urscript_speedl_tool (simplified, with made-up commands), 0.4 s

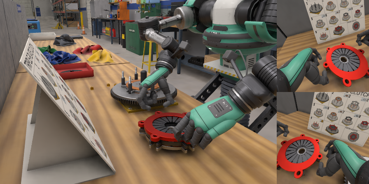R 57 290 672, 17 90 -40, -93 1 -37, 26, tips 17 19 107, 16 76 108, 6 44 74, -10 40 66, -21 39 60. L 126 289 500, -17 89 41, 93 0 38, 27, tips 16 -18 107, 16 -76 108, 6 -43 74, -10 -40 66, -21 -39 60. Base. Camera 342, 0 32 95, 100 1 0

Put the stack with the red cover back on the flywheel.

right: speedl(in_tool([-0.015, 0.003, 0.071, 0.00, 0.00, 0.00]), a=5)
right: rq_move(187)
right: set_thumb([0.000, 0.000, 0.000])
right: set_index([0.000, 0.000, 0.000])
right: set_middle([0.000, 0.000, 0.000])
right: set_ring([0.000, 0.000, 0.000])
right: set_little([0.000, 0.000, 0.000])
left: speedl(in_tool([-0.015, 0.001, 0.071, 0.00, 0.00, 0.00]), a=5)
left: rq_move(185)
left: set_thumb([0.000, 0.000, 0.000])
left: set_index([0.000, 0.000, 0.000])
left: set_middle([0.000, 0.000, 0.000])
left: set_ring([0.000, 0.000, 0.000])
left: set_little([0.000, 0.000, 0.000])
set_base([0.000, 0.000, 0.000])
